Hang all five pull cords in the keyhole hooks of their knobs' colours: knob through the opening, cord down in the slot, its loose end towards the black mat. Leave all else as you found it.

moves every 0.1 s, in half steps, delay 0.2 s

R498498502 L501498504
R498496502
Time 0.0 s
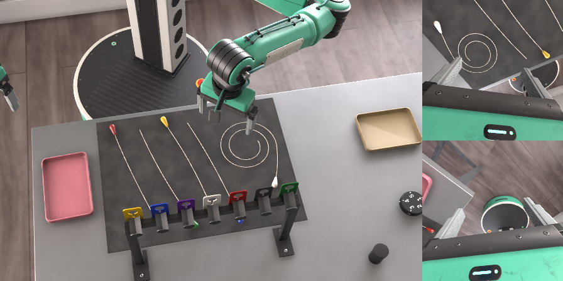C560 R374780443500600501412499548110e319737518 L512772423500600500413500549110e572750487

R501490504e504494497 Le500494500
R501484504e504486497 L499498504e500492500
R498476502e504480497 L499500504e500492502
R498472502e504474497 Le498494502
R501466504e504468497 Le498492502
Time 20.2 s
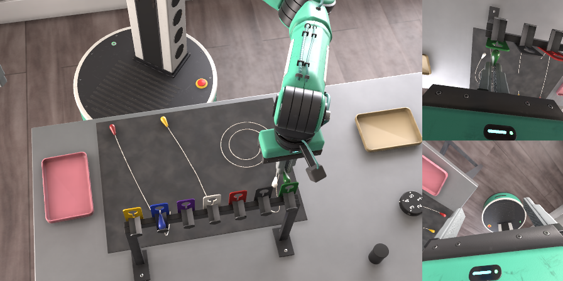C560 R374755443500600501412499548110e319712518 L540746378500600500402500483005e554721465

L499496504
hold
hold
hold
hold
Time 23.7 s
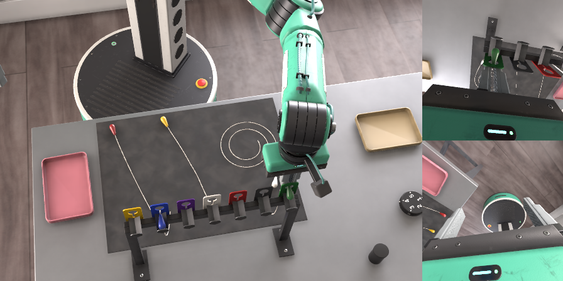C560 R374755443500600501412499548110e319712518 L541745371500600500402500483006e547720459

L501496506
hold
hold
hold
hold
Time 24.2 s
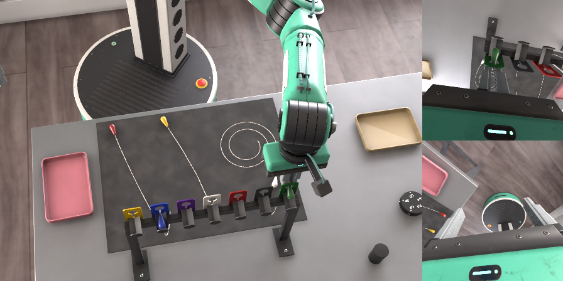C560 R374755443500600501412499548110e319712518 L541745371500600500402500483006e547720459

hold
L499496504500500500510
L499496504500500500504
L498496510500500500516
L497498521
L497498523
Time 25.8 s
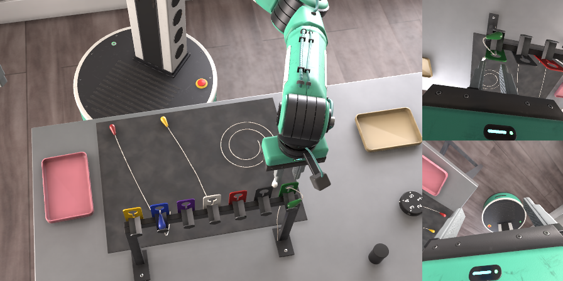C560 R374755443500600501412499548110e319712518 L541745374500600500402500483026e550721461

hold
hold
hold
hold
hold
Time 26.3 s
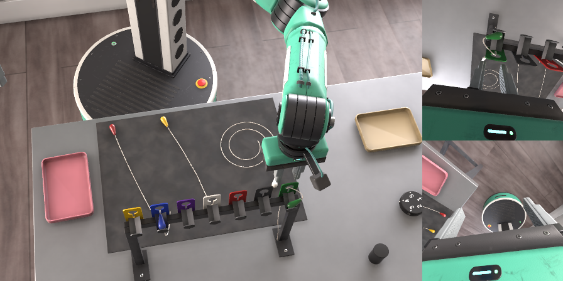C560 R374755443500600501412499548110e319712518 L541745374500600500402500483026e550721461

hold
hold
L494498527494500499510e531498528
L492502550483500497500e564502563
L494520556465500493500
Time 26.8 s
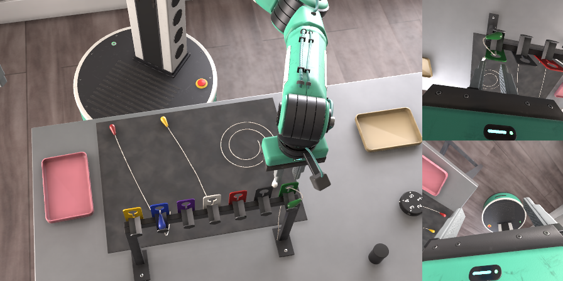C560 R374755443500600501412499548110e319712518 L540745374500600499402500483028e553721464

L493538548448500490500
L492554538442500491500
L493582517446502492500
L497608496459502494500
L500622484477502497500
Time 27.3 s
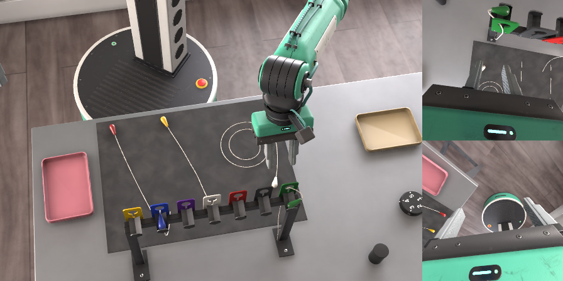C560 R374755444500600501412499548110e319712518 L539755385508592461402501482036e575715492

L504616473492502501500
L507598454
L513574441
L511546442
L507522454
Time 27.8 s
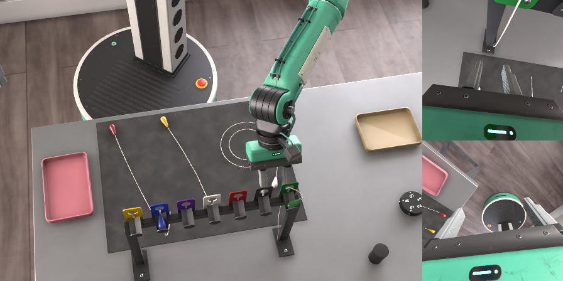C560 R374755443500600501412499548110e319712518 L540785376509585448401500483036e572720487

L503506479
hold
hold
L500496502
L500498500500500500497
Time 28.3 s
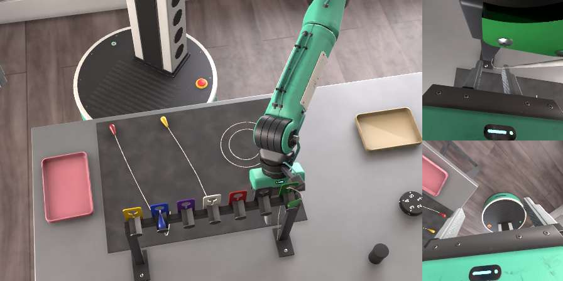C560 R374755443500600501412499548110e319712518 L542789368509585448401500483036e569723482

hold
L498496502500500500497
hold
L499496504498500500497
hold
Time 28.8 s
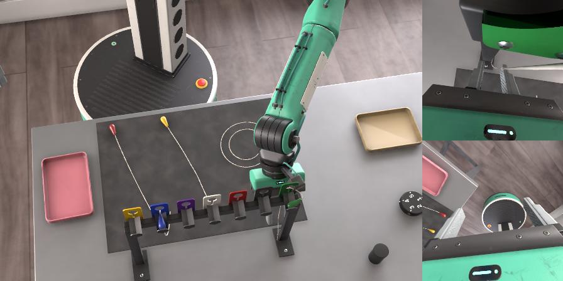C560 R374755443500600501412499548110e319712518 L542789368509585448401500483030e569723482

L500496502500500498497
hold
L498498502500500500497
L499498504
L499496504500500500497
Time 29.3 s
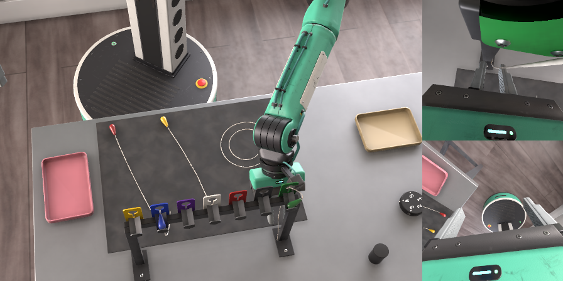C560 R374755443500600501412499548110e319712518 L542789368509585448401500483021e569723482

hold
L498496502500500500497
hold
L500498502500500500497
hold
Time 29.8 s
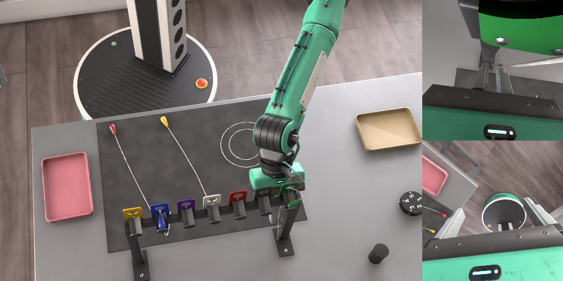C560 R374755443500600501412499548110e319712518 L542789368509585448401500483015e569723482

L499496504500500500497
L499496504
L500496502498500500497
hold
L497498507500500500497
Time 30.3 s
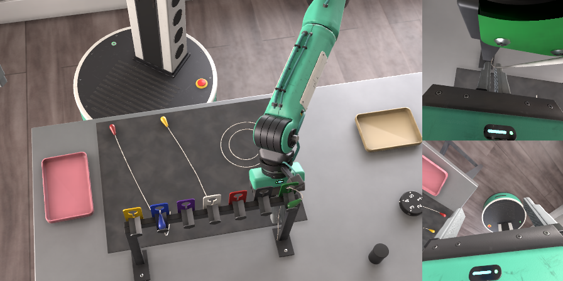C560 R374755443500600501412499548110e319712518 L542789368509585448401500483002e569723482

L491496522502500500500
L485494537506500501500
L482494551512500502500
L479494560517500503500
L475492563519500503500
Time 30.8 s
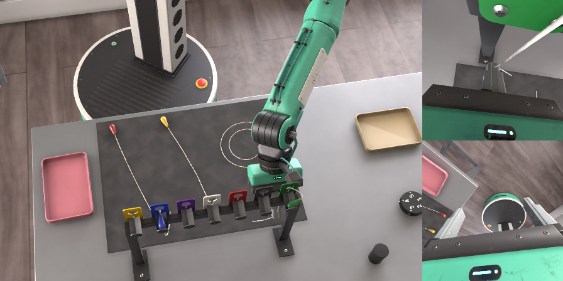C560 R374755443500600501412499548110e319712518 L540789373509586450401500483000e571721485

L476490566521500503500
L476488566521500505500
L476486566521500505500
L478488566521500505500
L480492564521500503500
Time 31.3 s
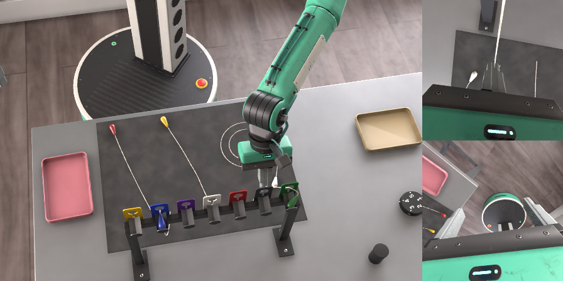C560 R374755443500600501412499548110e319712518 L534787390506594467401500483000e574717490

L485498559519500503500
L488504552515500504500
L492506540
L495506521
L501516494502500500500
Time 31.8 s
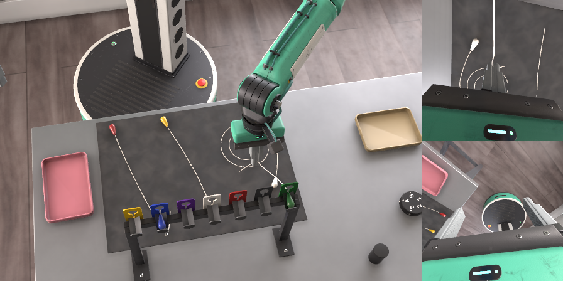C560 R374755443500600501412499548110e319712518 L530787405503598482401500483000e576714494

L508528470
L513536453
L516538445
L517536441
L515534443
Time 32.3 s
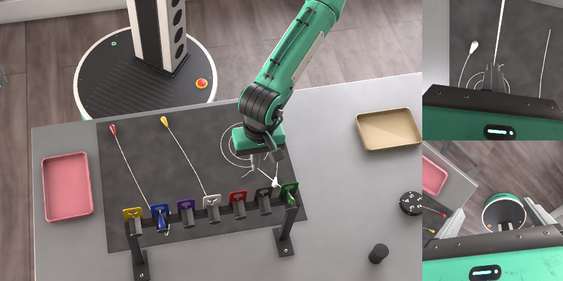C560 R374755443500600501412499548110e319713518 L532793399503598483401500483000e572719487

L513528451
L509518466498500500536e479518469
L505510483
hold
L499500504500500498500
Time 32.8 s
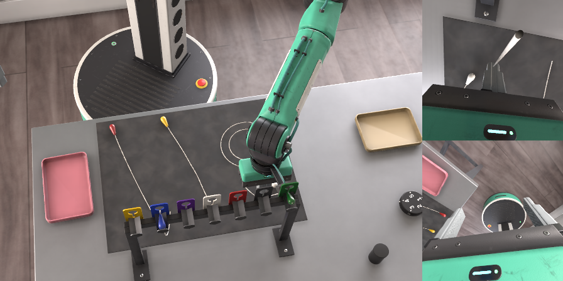C560 R374755443500600501412499548110e319712518 L535801386503598483401500483000e567725480

hold
hold
hold
hold
hold
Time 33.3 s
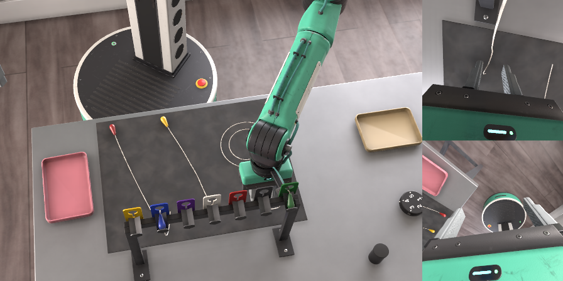C560 R374755443500600501412499548110e319712518 L535801386503598483401500483036e567725480

hold
hold
hold
L500498502
L500498500
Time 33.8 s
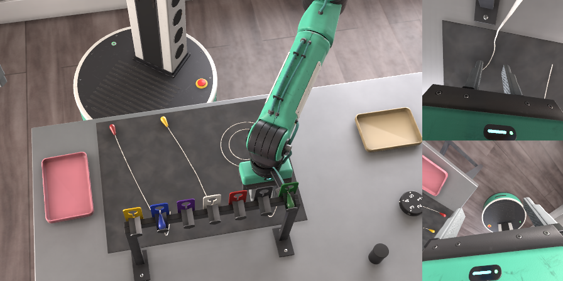C560 R374755443500600501412499548110e319712518 L535801386503598483401500483036e567725480

hold
L500496502
hold
hold
hold
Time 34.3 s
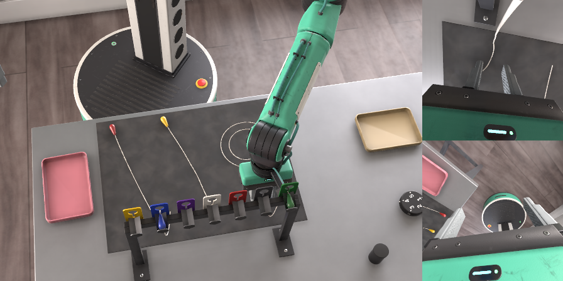C560 R374755443500600501412499548110e319712518 L535801386503598483401500483036e567725479

hold
hold
hold
hold
hold
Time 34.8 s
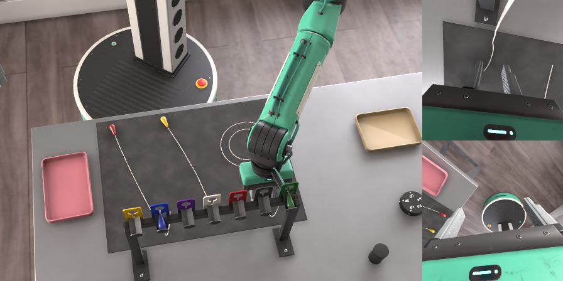C560 R374755443500600501412499548110e319712518 L535801386503598483401500483036e567725479

hold
hold
hold
L497478517
L491456534500500500514
